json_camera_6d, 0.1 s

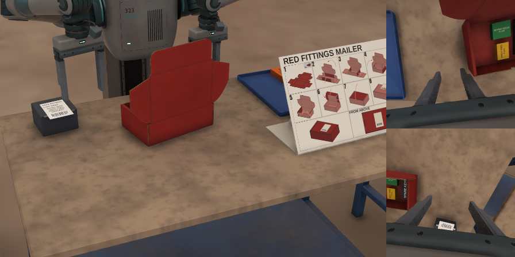R -307 -106 1596, 0 87 49, -81 28 -51, 100. L 49 -191 1965, -1 88 48, -85 25 -47, 52. Base. Camera 917, 1 -87 -49
{"right": {"position": [-0.307, -0.106, 1.596], "rotation": [0.586, 0.400, -0.704, -0.810, 0.285, -0.512], "gripper": 0.100}, "left": {"position": [0.049, -0.191, 1.965], "rotation": [0.531, 0.412, -0.740, -0.847, 0.248, -0.470], "gripper": 0.052}, "base": [0.000, 0.000, 0.000]}

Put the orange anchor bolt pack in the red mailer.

{"right": {"position": [-0.307, -0.107, 1.596], "rotation": [0.586, 0.401, -0.704, -0.810, 0.284, -0.513], "gripper": 0.100}, "left": {"position": [0.119, -0.210, 2.012], "rotation": [0.510, 0.422, -0.749, -0.860, 0.245, -0.447], "gripper": 0.052}, "base": [0.000, 0.000, 0.000]}
